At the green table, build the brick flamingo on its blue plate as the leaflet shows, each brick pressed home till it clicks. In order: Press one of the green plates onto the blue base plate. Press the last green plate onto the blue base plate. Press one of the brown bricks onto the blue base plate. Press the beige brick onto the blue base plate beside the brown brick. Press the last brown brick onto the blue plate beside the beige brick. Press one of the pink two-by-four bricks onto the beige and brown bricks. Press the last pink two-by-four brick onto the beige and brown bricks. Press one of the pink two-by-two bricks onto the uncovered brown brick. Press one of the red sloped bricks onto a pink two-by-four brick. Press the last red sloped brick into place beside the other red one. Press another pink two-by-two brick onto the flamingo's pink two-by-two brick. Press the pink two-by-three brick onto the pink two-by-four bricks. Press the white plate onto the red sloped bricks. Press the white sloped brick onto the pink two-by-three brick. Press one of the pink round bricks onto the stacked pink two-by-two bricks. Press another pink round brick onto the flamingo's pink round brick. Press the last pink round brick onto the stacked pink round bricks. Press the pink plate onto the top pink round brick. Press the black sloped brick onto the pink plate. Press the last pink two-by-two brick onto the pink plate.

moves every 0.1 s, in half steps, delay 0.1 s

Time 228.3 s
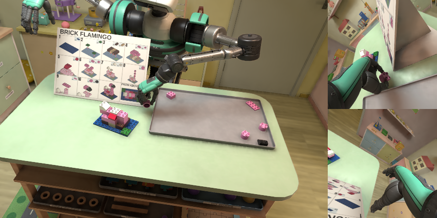C539 R385598490500600499471499404096t515488623i521606624m504606625r487607622l472604602e384586590 L495662457499600499599501510014t515473624i516432625m506455562r490458556l478458551e597608487

L541494482539494502500
L538504482537494503500
L535512481535494504500
L535512481536494506500
L538512482536494506500
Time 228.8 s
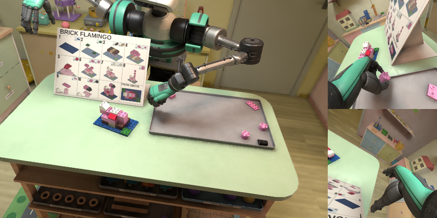C539 R385598490500600499471499404096t515488623i521606624m504606625r487607622l472604602e384586590 L505661454495595532599500515014t515473624i516432625m506455562r490458556l478458551e598613488

L538514482535494504500
L537514480535494504500e498510497
L535514481536494506500e498510497
L536514483535494507500e497514495
L536512483535494507500
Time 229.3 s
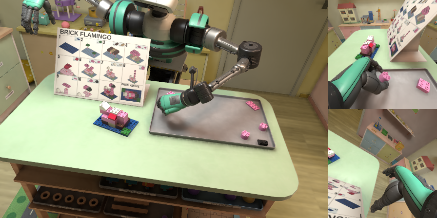C539 R385599490500600499471499404096t515488623i521606624m504606625r487607622l472604602e384586590 L514663450487579559598500521014t515473624i516432625m506455562r490458556l478458551e598617486

L536514483535494507500
L535516484533494508500e491530494
L529520487525496506500e497530499
L524524493514498503500e502524503
L519528496507498500500e505520504
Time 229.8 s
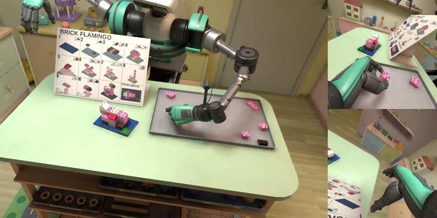C539 R385598490500600499471499404096t515488623i521606624m504606625r487607622l472604602e384586590 L523666448479560577597501526014t515473624i516432625m506455562r490458556l478458551e596624485

L516524495507498500500e505514504
L511522495e504512502
L502516496e505510504
hold
L499504498
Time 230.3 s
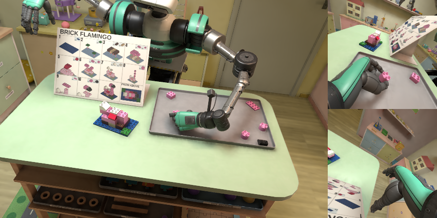C539 R385598490500600499471499404096t515488623i521606624m504606625r487607622l472604602e384586590 L526670447478557579596500527014t515473624i516432625m506455562r490458556l478458551e596628486

hold
hold
Lt501486496i501515496r500499499
L499506498t501489497i501512497
L501508497497500499500t501491498i501510498e506508506
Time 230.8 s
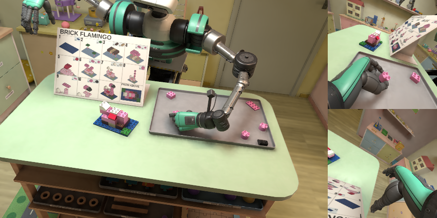C539 R385598490500600499471499404096t515488623i521606624m504606625r487607622l472604602e384586590 L526670447478557579596500527015t515473624i515432625m506455562r490457556l478458551e596628485

L500508496t501492498i501509498e507508508
L501508495495500499500t500493498i501508498e507502508
L500510496493500497500t500493499i501507499m500500501
L501508497495500499500t500494499i501506499r500500501
Lt499494499
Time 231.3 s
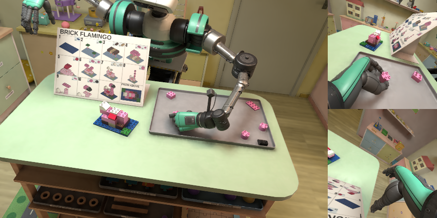C539 R385598491500600499471499404096t515488623i521606624m504606625r487607622l472604602e384586590 L526671447479561576596500527016t516474624i515432625m506455563r490457556l478458551e596629486

Lm500500501l500500501
Lm500500502r500501501
Lt500496499i500504499m500500501
Lt500499500i500501500r500499500
Lt500501500i500499500m500500499r500499499l500500499
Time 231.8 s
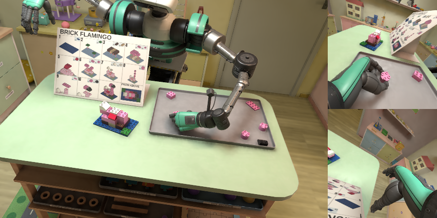C539 R385598491500600499471499404096t515488623i521606624m504606625r487607622l472604602e384586590 L526671447479562576596501527016t515474624i515431625m506455565r490458557l478459552e596629486

Lt500501500i500499500
Lt500502500i500498500m500500499
Lt500502500i500498500
Lt500506500i500495500m500500501r500501502l500500502
Lt500511500i500490500m500501505r500503503l500501504
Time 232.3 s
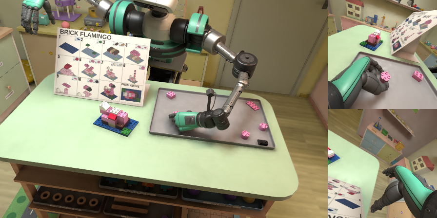C539 R385598490500600499471499404096t515488623i521606624m504606625r487607622l472604602e384586590 L526671447479562576596501527022t515478624i515427625m506455564r490457557l478459551e596629486

Lt500512500i500489500m500502507r500502506
Lm500501507l500502507
Lm500500505l500501507
Lm500499503r500500502l500500507
L498506497502500499500m500500502r500500502l500500506
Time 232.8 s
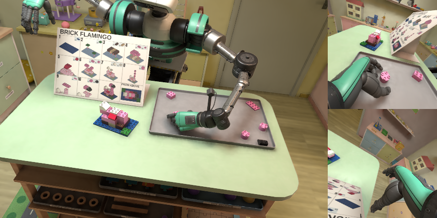C539 R385598491500600499471499404096t515488623i521606624m504606625r487607622l472604602e384586590 L526671447479562575596501527038t515489624i515417625m506456573r490460563l479461560e597629487

Lr500500502
L499506498500500500500r500500502
L499500498493500497500l500500502
L500492500485500495500
L498486501480500494500
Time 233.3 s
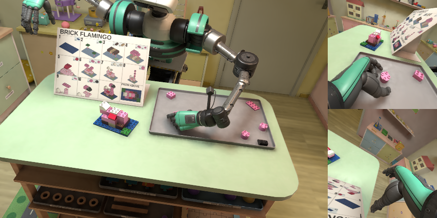C539 R385598490500600499471499404096t515488623i521606624m504606625r487607622l472604602e384586590 L526670447480567572596500527038t515490624i515417625m506457574r491460566l479462564e598628488

L498484501475500494500l500500499
L497486502470500493500l500500498
L499490503464500491500
L498492504461500489500l500500498
L498492504461500489500
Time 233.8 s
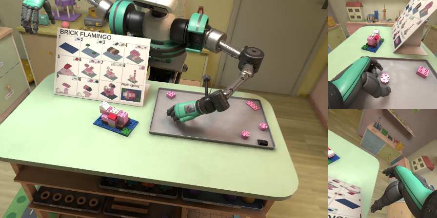C539 R385598490500600499471499404096t515488623i521606624m504606625r487607622l472604602e384586590 L526667447486585550596500527038t515490624i515417625m506457574r491460566l479462562e605623493

L498492504461500489500l500500498
L498494504461500489500
L498494504461500489500l500499499
L498494504462502491500
L498494504462500491500
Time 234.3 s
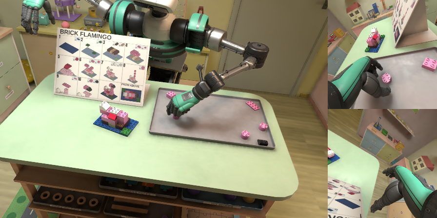C539 R385598490500600499471499404096t515488623i521606624m504606625r487607622l472604602e384586590 L526666447494598521596500527038t515490624i515417625m506457574r491460566l479461560e610621499

L498494504463500490500
L498498504477500493500
hold
hold
hold
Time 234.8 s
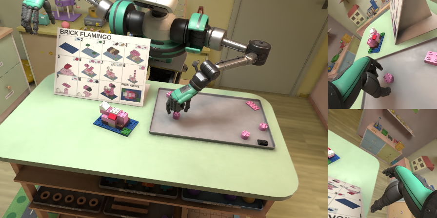C539 R385598490500600499471499404096t515488623i521606624m504606625r487607622l472604602e384586590 L525664448500600500596500527038t515490624i515417625m506457574r491460566l478461560e614620503

hold
L496504500500500500500
L494504501
L494504501
hold
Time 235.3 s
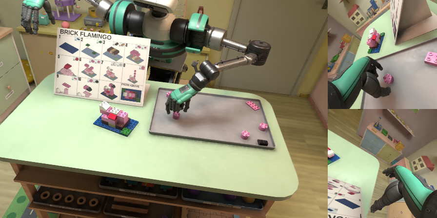C539 R385598490500600499471499404096t515488623i521606624m504606625r487607622l472604602e384586590 L525664448500600500596500527038t515490624i515417625m506457574r491460566l478461560e613620503

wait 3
L499506498t500495500i500505500
L500510500
L500520500i500505500
L501528497t500496500i500505500
L501528497i500505500
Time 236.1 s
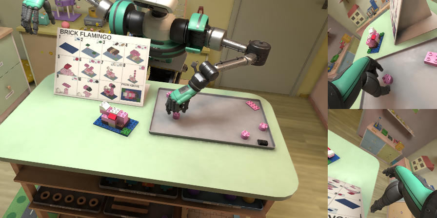C539 R385598490500600499471499404096t515488623i521606624m504606625r487607622l472604602e384586590 L525667448500600500596500527031t515485624i515422626m506457574r491460566l478461560e614620503

L499522498t500496500i500505500
Lt500496500i500505500
Lt500496500i500505500
Lt500496500i500506500
Lt500496500i500506500
